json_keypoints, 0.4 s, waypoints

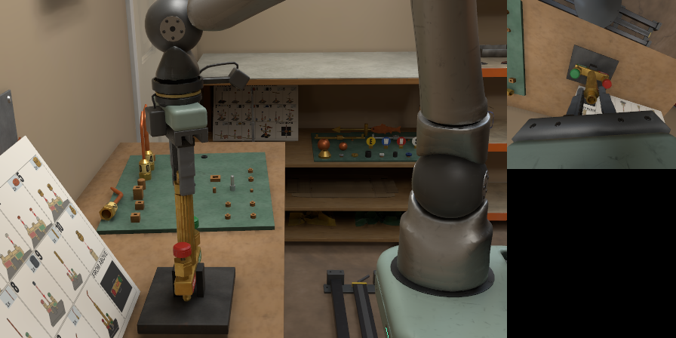R 443 102 203, 0 0 -100, -42 91 0, 27. Base. Camera 291 985 549, 5 -94 -35, -100 -5 -2
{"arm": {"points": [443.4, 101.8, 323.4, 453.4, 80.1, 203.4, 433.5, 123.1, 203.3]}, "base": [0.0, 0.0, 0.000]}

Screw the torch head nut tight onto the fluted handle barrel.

{"arm": {"points": [443.3, 101.6, 323.4, 473.7, 93.4, 203.5, 413.3, 109.3, 203.3]}, "base": [-0.1, 0.0, 0.000]}
